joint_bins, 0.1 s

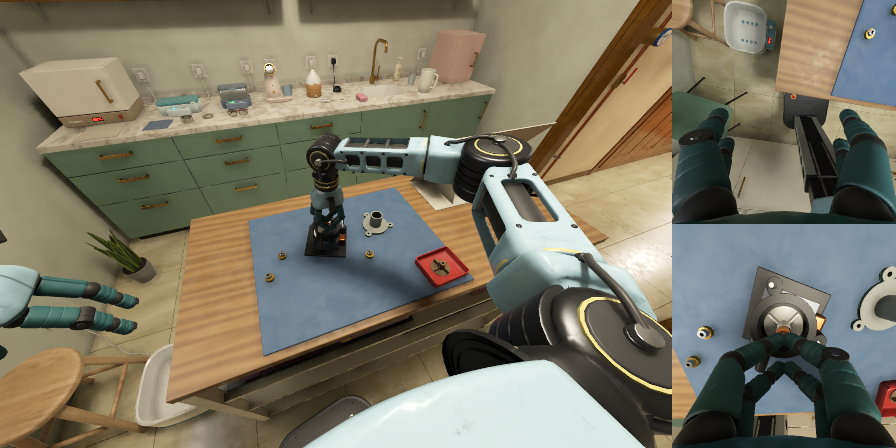R joints 93 45 -100 88 -89 81 -36, 529 -230 118, 2 -1 -100, -20 -98 0, 0, tips 19 -6 130, 19 6 131, -19 6 132, -19 -5 132. L joints 130 63 -104 125 -63 98 -28, 350 214 296, 0 0 -100, 0 -100 0, 112, tips 19 66 131, 19 -66 131, -19 -66 131, -19 66 131. Torso joints 744. Base. Head -28 47. Camera 119 -36 585, 61 -33 -72, -47 -88 0

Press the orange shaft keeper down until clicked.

129 129 129 129 129 130 128 0 128 128 128 128 128 128 128 128 128 128 128 128 128 128 128 128 128 128 128 255 128 128 128 128 128 128 128 128 128 128 128 128 128 128 128 128 128 128
